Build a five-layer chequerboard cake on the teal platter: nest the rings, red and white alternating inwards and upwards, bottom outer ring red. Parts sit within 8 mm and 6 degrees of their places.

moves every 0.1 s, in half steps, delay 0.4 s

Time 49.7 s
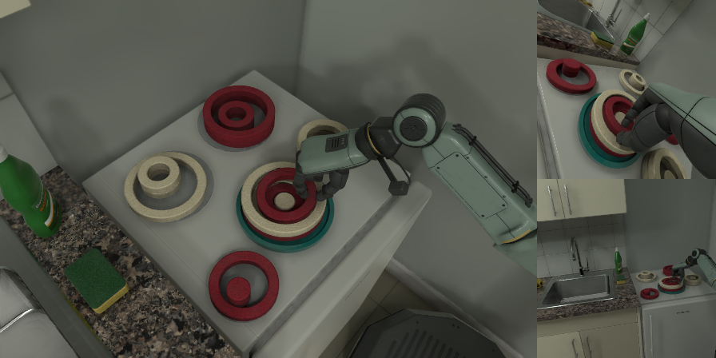C554 R529674367492600502402492517005t520538649i522569650m508554576r487552568e627644312

Rt500499499i499504500m499498507r500499506
Rr500499504
R500498500m500499505
R500490500t500499500i500501500m500500503
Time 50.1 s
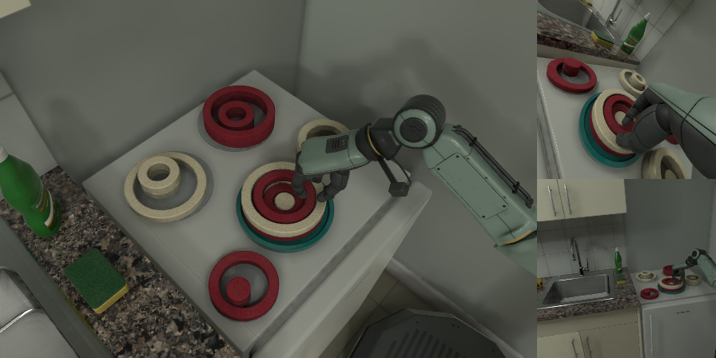C554 R529674367492600502402492517012t519534649i521576650m508554582r487549574e627644312

R496482502r500500501
R479476504
R459474507499500498500
R437480514
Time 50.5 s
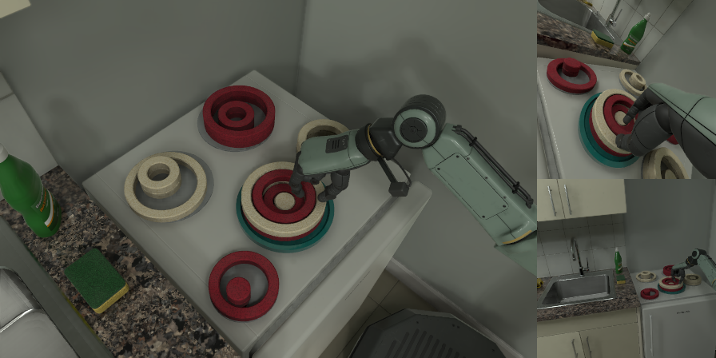C554 R530674367492600502402492517013t520533648i520579650m508552588r487548579e627644312

R421486518500500496500
R412490520500500496500
R405494521498500496500
R403498520498500496500
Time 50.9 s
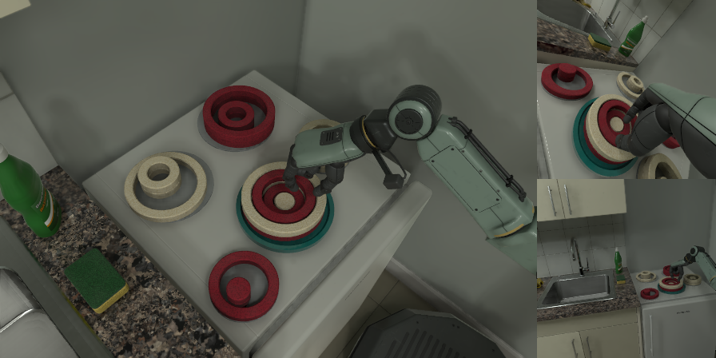C554 R523668368493600502402492517014t519533648i521580650m508552589r487548580e619643318

R403500520500500496500
R403504520501502497500
R403506520501502497500
R405510521499500498500
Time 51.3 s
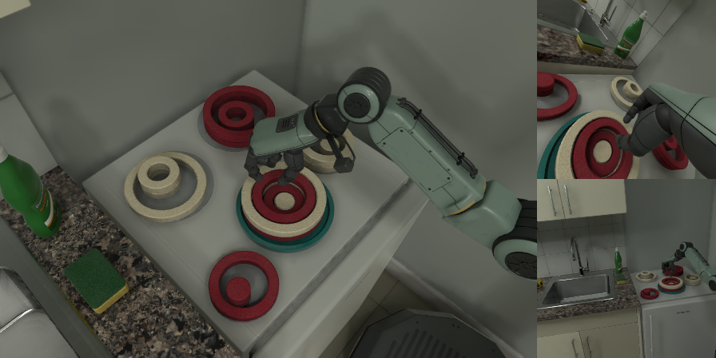C554 R503667373497600500402497517014t519533648i521580650m508552589r487548580e601638329

R409512519499500498500
R418514519
R425514516502500499500
R437516514
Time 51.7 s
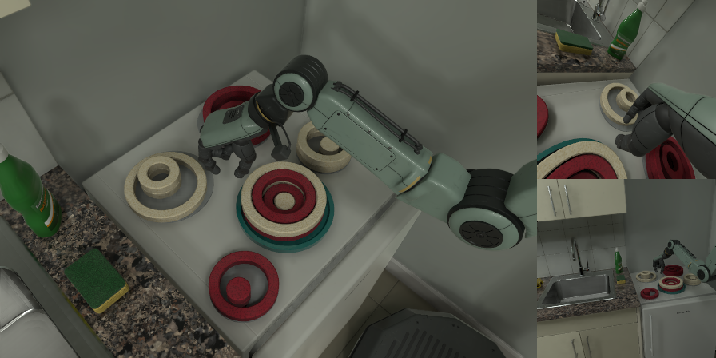C554 R482668377501600500402501518014t519533648i521580650m508552589r487548580e582628337

R450514512500502500500
R468512507
R482506505501500502500
R492504502
